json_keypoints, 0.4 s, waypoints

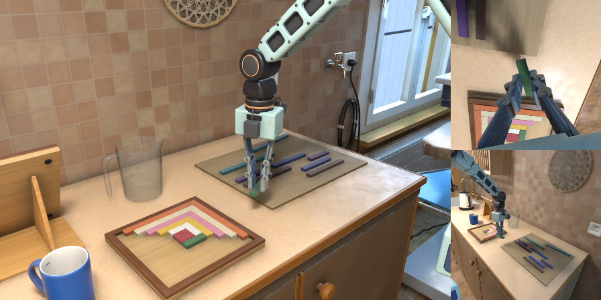R 503 105 86, 0 -1 -100, -98 -22 0, 17. Base. Camera 38 783 513, 59 -71 -39, -77 -64 -1
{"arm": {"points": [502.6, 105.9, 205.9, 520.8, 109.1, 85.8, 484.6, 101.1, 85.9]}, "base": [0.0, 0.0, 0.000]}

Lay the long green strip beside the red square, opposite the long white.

{"arm": {"points": [524.1, 202.1, 206.7, 536.9, 213.3, 86.8, 512.3, 192.2, 86.6]}}
